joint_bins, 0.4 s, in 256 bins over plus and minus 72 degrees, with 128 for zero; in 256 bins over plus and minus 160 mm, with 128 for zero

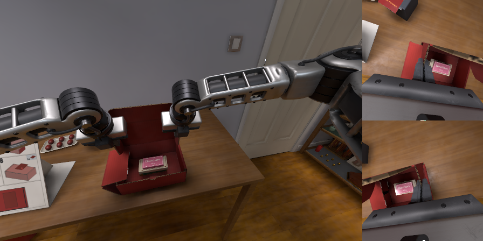R joints 105 33 -106 111 -109 74 85, 490 -103 181, 47 -1 -88, -5 -100 -2, 2. L joints 85 36 -82 111 -119 88 76, 493 106 182, 48 0 -88, 3 -100 2, 2. Torso joints 381. Base. Head -14 34. Camera 124 -22 492, 80 -20 -56, -25 -97 0

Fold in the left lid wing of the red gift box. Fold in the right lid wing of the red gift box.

122 128 116 150 82 134 162 0 118 133 116 151 86 126 151 0 127 128 128 128 128 128
